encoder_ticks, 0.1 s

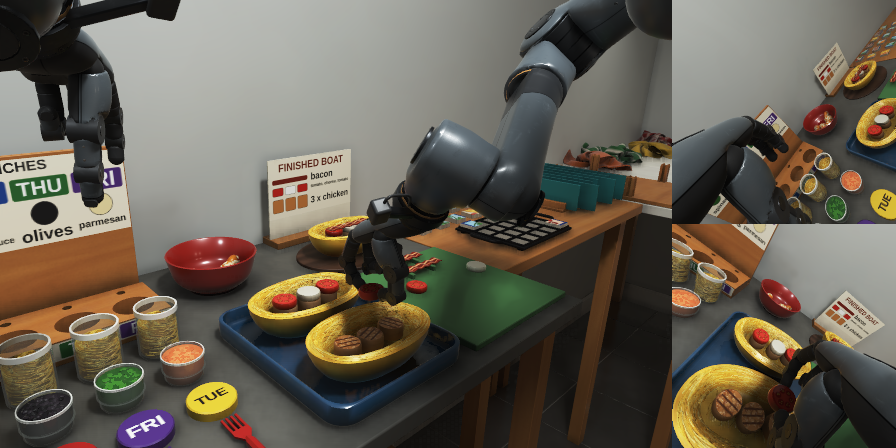R joints 54 23 -105 105 15 -90 129, 396 42 100, 1 -1 -100, 97 -25 1, 15, tips 17 24 108, 26 66 109, 6 45 64, -13 42 57. L joints 68 112 -109 123 -4 4 86, 481 336 299, 16 -8 -98, -86 47 -17, 75, tips 17 -1 124, 28 -93 125, 6 -92 125, -13 -40 66. Torso joints 881. Base. Camera 16 506 392, 66 -68 -31, -72 -70 1
2666,2310,849,3248,2214,1023,3514,15,17,24,108,26,66,109,6,45,64,-13,42,57,2819,3320,809,3442,2001,2094,3022,75,17,-1,124,28,-93,125,6,-92,125,-13,-40,66,881,0,0,2048

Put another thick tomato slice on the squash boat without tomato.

2666,2242,861,3188,2232,1017,3509,0,18,28,106,26,61,108,6,45,64,-13,41,57,2821,3320,806,3445,2009,2091,3014,75,17,-1,124,28,-93,125,6,-92,125,-13,-40,67,882,0,0,2048
